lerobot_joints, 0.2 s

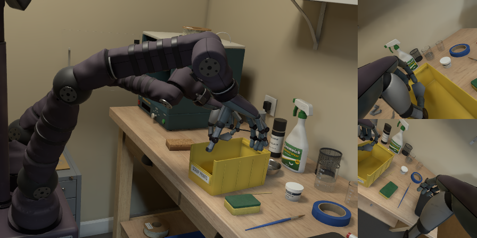R joints -5 6 -31 59 3 75 -31, 484 -552 258, 0 0 -100, 100 0 0, 114, tips 15 -24 137, 21 109 141, 4 109 141, -13 110 136, -28 111 118. L joints -38 51 25 65 -75 56 75, 652 -279 163, 22 -18 -96, -96 11 -24, 20, tips 15 -17 122, 15 -66 123, 7 -37 67, -9 -36 59, -23 -35 53. Torso joints 349. Camera -96 -1349 628, 44 84 -31, 90 -43 10
{"right_j1.pos": -4.5, "right_j2.pos": 5.6, "right_j3.pos": -30.8, "right_j4.pos": 58.6, "right_j5.pos": 3.2, "right_j6.pos": 75.1, "right_j7.pos": -31.5, "right_grip.pos": 100, "right_thumb_x.pos": 15.1, "right_thumb_y.pos": -24.4, "right_thumb_z.pos": 137.4, "right_index_x.pos": 21.0, "right_index_y.pos": 109.2, "right_index_z.pos": 140.6, "right_middle_x.pos": 4.0, "right_middle_y.pos": 109.5, "right_middle_z.pos": 140.5, "right_ring_x.pos": -12.5, "right_ring_y.pos": 110.0, "right_ring_z.pos": 135.9, "right_little_x.pos": -28.1, "right_little_y.pos": 111.1, "right_little_z.pos": 118.1, "left_j1.pos": -37.7, "left_j2.pos": 50.6, "left_j3.pos": 24.6, "left_j4.pos": 65.0, "left_j5.pos": -74.8, "left_j6.pos": 55.9, "left_j7.pos": 75.2, "left_grip.pos": 17, "left_thumb_x.pos": 15.1, "left_thumb_y.pos": -16.9, "left_thumb_z.pos": 122.0, "left_index_x.pos": 15.2, "left_index_y.pos": -65.9, "left_index_z.pos": 122.7, "left_middle_x.pos": 6.7, "left_middle_y.pos": -37.3, "left_middle_z.pos": 67.0, "left_ring_x.pos": -9.0, "left_ring_y.pos": -35.8, "left_ring_z.pos": 58.5, "left_little_x.pos": -22.6, "left_little_y.pos": -35.0, "left_little_z.pos": 52.8, "t1.pos": 349.4}

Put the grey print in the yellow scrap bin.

{"right_j1.pos": -4.5, "right_j2.pos": 5.6, "right_j3.pos": -30.8, "right_j4.pos": 58.5, "right_j5.pos": 3.2, "right_j6.pos": 75.2, "right_j7.pos": -31.4, "right_grip.pos": 100, "right_thumb_x.pos": 15.1, "right_thumb_y.pos": -24.4, "right_thumb_z.pos": 137.4, "right_index_x.pos": 21.1, "right_index_y.pos": 109.2, "right_index_z.pos": 140.6, "right_middle_x.pos": 3.9, "right_middle_y.pos": 109.5, "right_middle_z.pos": 140.5, "right_ring_x.pos": -12.6, "right_ring_y.pos": 110.0, "right_ring_z.pos": 135.9, "right_little_x.pos": -28.1, "right_little_y.pos": 111.1, "right_little_z.pos": 118.2, "left_j1.pos": -40.0, "left_j2.pos": 56.1, "left_j3.pos": 25.6, "left_j4.pos": 56.4, "left_j5.pos": -74.2, "left_j6.pos": 57.0, "left_j7.pos": 69.9, "left_grip.pos": 4, "left_thumb_x.pos": 15.1, "left_thumb_y.pos": -23.9, "left_thumb_z.pos": 120.9, "left_index_x.pos": 16.2, "left_index_y.pos": -58.9, "left_index_z.pos": 119.7, "left_middle_x.pos": 6.6, "left_middle_y.pos": -37.4, "left_middle_z.pos": 65.4, "left_ring_x.pos": -9.0, "left_ring_y.pos": -36.9, "left_ring_z.pos": 57.5, "left_little_x.pos": -23.3, "left_little_y.pos": -35.7, "left_little_z.pos": 52.1, "t1.pos": 349.5}
